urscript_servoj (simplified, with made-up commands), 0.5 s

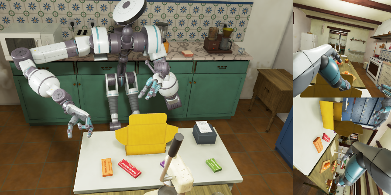R joints 72 84 -61 120 23 -10 -15, 726 -381 207, 89 -18 -41, 22 97 5, 50, tips 22 10 153, 22 106 154, 8 55 93. L joints 57 14 -20 133 22 -74 56, 681 -24 368, 39 -71 -58, -89 -13 -44, 57, tips 22 -3 154, 22 -106 154, 8 -54 93. Torso joints 434. Base. Camera 1706 -340 1034, -81 26 -53, 28 96 4
right: servoj([1.2588, 1.4630, -1.0625, 2.0993, 0.3939, -0.1822, -0.2646])
right: rq_move(148)
right: set_thumb([0.022, 0.010, 0.153])
right: set_index([0.022, 0.106, 0.154])
right: set_middle([0.008, 0.055, 0.093])
left: servoj([0.9883, 0.2371, -0.3462, 2.3285, 0.3820, -1.2878, 0.9741])
left: rq_move(132)
left: set_thumb([0.022, -0.003, 0.154])
left: set_index([0.022, -0.106, 0.154])
left: set_middle([0.008, -0.054, 0.093])
set_torso([0.434])
set_base([0.000, 0.000, 0.0000])

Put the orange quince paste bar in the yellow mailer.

right: servoj([1.4321, 1.3441, -1.2398, 1.9901, 0.9195, -0.4499, -0.5671])
right: set_index([0.021, 0.105, 0.154])
right: set_middle([0.008, 0.055, 0.092])
left: servoj([1.1928, 0.3749, -0.3731, 1.9826, 0.8033, -0.9692, 0.5724])
left: rq_move(156)
left: set_thumb([0.022, -0.013, 0.153])
left: set_index([0.022, -0.100, 0.154])
left: set_middle([0.008, -0.054, 0.091])
